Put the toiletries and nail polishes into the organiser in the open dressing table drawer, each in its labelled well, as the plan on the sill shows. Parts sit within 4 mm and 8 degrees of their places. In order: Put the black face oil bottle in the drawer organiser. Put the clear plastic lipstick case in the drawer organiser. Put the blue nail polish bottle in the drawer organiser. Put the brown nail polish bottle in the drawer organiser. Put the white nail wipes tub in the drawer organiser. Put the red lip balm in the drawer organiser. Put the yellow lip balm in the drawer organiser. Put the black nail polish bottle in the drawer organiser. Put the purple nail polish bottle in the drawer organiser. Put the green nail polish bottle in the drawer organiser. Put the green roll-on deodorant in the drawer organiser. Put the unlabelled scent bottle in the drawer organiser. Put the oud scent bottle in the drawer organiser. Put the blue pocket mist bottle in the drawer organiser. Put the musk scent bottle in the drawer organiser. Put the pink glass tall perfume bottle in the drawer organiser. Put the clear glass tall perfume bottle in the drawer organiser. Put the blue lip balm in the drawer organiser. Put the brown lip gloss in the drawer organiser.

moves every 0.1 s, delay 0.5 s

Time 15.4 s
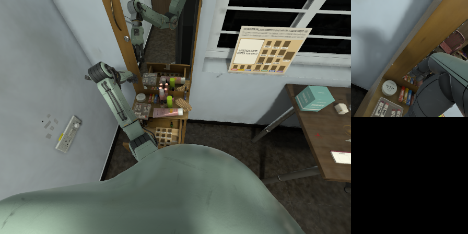C559 R424660390500600500525500597115t519487648i527625649m505626650r484626645e463646298

hold
R507500497
R519500491500500498500
R532500486500500497500
R541500483500500497500
R545500481500500496500
R546501480500501495500
R546501480500501496500
R546500480499500496500
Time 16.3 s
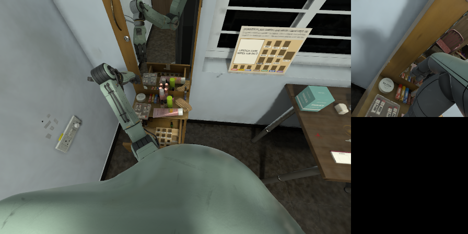C559 R430660387502600500524499597115t519487648i527625649m505626650r484626645e465647296

R546500481499500495500
R545501481499501495500
R545501480499501495500
R545501481500500496500
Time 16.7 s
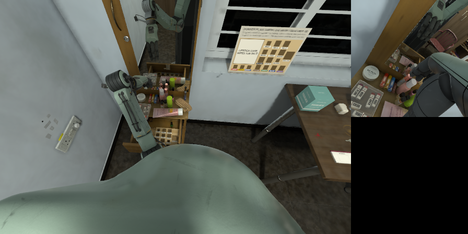C559 R450660379507600501525497597115t519487648i527625649m505626650r484626645e474655289

R540501483500500496500
R532500486
R520500492499500497500
hold
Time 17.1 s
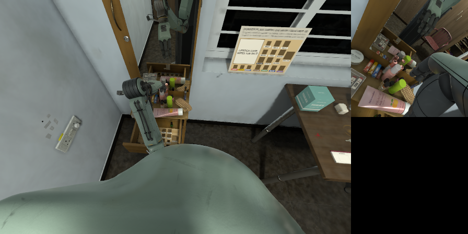C559 R470660370513599501525496597115t519487648i527625649m505626650r484626645e483660281

R500500500
hold
hold
hold
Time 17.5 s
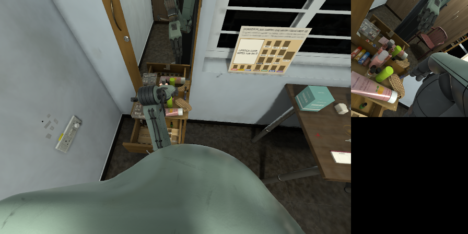C559 R486660363517599501525495597115t519487648i527625649m505626650r484626645e490664273

B500500498
B500500494
B499500489
B499500483
B498500477
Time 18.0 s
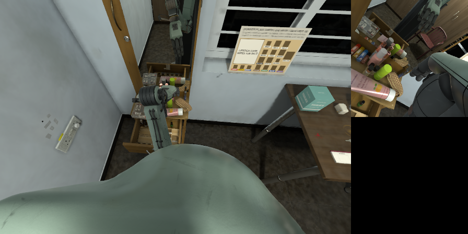C559 R487660363518598501525495597115t519487648i527625649m505626650r484626645e491664273

R501500500 B498500472
B498500467
B498500463
R501500500 B497500458
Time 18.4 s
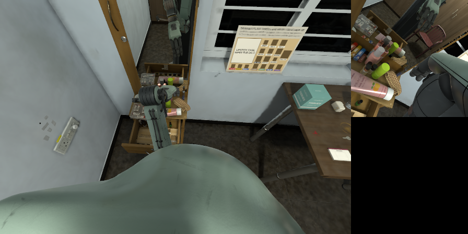C559 R487660363519598501525495597115t519487648i527625649m505626650r484626645e490664273

B497500453
B497500449
B496500446
B496500442
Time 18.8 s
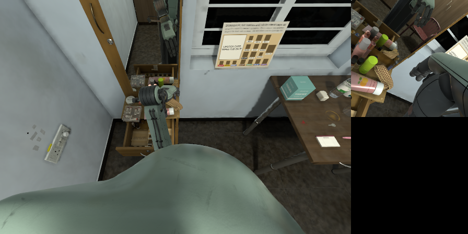C559 R487660363518598501525495597115t519487648i527625649m505626650r484626645e490664273

B496500439
B496500437
R501500500 B495500435
B495500433
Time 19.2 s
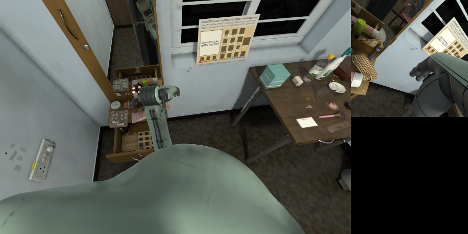C559 R487660363518598501525495597115t519487648i527625649m505626650r484626645e491664273

B495500431
B496500431
R500500500500501500500 B496500431
B495500431
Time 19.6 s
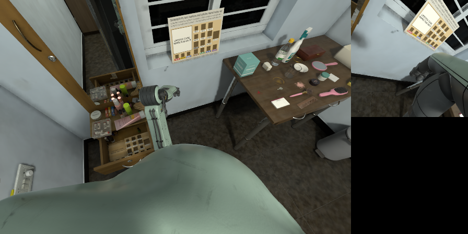C559 R487660363518598500525495597115t519487648i527625649m505626650r484626645e490664273

B495500431
B495500432
B495500434
B496500435
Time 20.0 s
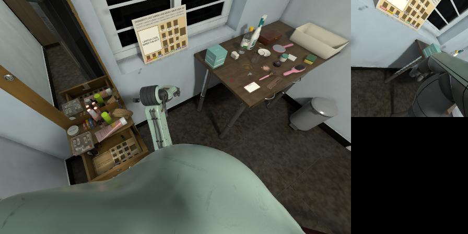C559 R487660363518598501525495597115t519487648i527625649m505626650r484626645e490664273

B496500438
B496500441
B496500444
B496500447
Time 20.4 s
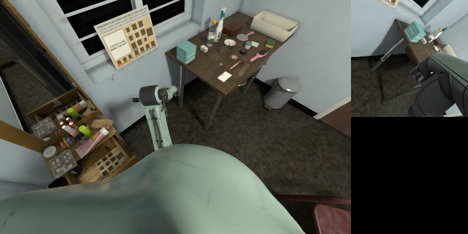C559 R487660363518598500525495597115t519487648i527625649m505626650r484626645e489664273

R499500500 B496500451
B497500456
B498500461
B498500465
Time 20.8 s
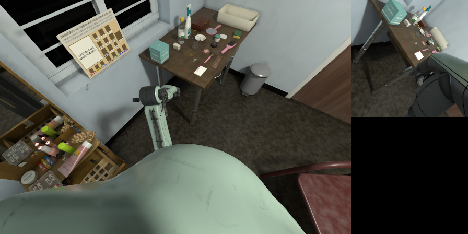C559 R487660363518598500525495597115t519487648i527625649m505626650r484626645e490664273

B498500470
B498500475
B498500481
R499500500 B499500486
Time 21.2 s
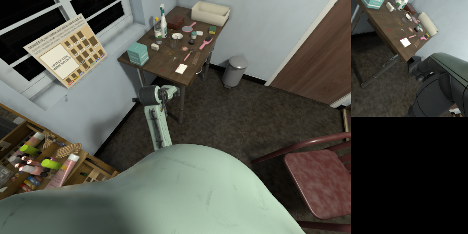C559 R487660363518598500525495597115t519487648i527625649m505626650r484626645e491664273

R499500500500499500500 B499500492
hold
B493500500
B482500500
